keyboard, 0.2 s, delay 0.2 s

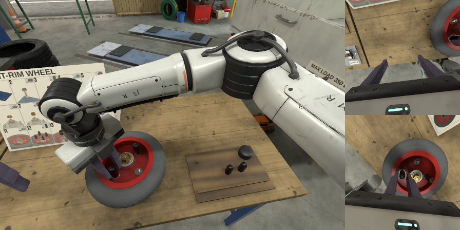R -174 427 193, 0 100 0, 57 0 82, 27. L -398 362 116, 0 100 0, 98 0 17, 104. Base. Camera 1364, 0 72 69, 100 0 0

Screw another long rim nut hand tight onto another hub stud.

R> x19
